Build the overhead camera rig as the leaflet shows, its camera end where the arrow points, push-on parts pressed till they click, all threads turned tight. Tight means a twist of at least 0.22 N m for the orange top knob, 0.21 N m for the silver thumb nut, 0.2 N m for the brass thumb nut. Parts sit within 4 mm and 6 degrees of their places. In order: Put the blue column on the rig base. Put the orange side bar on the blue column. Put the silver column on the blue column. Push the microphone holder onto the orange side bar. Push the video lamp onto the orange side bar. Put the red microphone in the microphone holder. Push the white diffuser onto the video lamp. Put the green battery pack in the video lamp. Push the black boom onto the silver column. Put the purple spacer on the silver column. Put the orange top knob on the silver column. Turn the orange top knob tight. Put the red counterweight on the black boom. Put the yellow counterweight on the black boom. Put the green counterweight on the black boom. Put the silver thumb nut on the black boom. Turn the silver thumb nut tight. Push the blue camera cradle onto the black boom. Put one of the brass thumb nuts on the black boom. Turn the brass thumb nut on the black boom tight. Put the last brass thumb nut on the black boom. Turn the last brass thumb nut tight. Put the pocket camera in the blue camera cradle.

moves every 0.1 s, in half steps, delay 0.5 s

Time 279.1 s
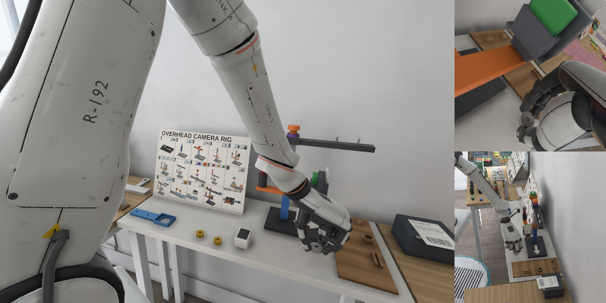C519 R559602365501600499600499504022t521543676i534586678m509587678r487558583l470558575e481462309

R466420532500470503500r499502499
R468416540500470503500
R466410544500468503500
R465410543500466503500
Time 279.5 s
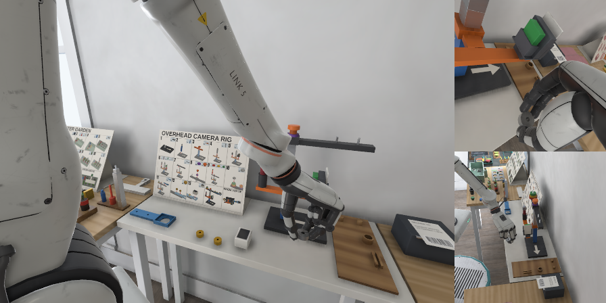C519 R547586361501600500595499530022t521543676i534586678m509587678r486559580l469559573e464455290

R467408542501466502500
R468408543502468503500
R466406544501468504500
R466406544500466503500
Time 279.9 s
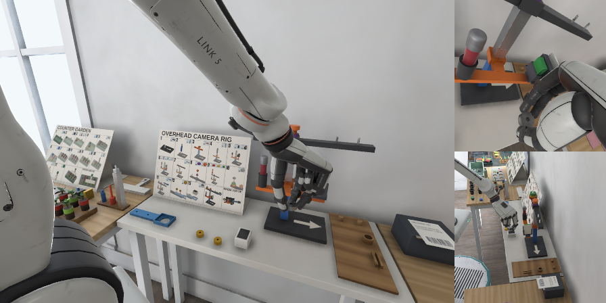C519 R540570367501600500587499548022t521543676i534586678m509587678r486561580l469559572e454455279

R466406544501466502500
R466406544502468503500
R467406546501468504500
R476416557501470504500
